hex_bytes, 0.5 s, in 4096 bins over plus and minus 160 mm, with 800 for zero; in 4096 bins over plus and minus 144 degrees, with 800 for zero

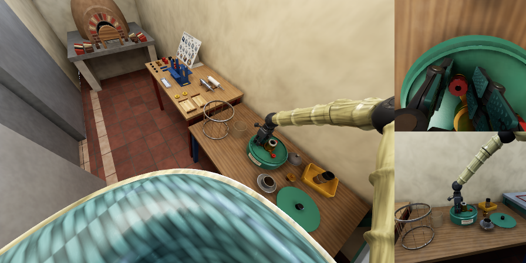R 448 806 524, 0 100 0, 91 0 42, 33. Base. Camera 1622, 0 79 61, 100 0 0

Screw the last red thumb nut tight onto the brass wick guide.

7DE7AF7FD8028034A8B54800800800
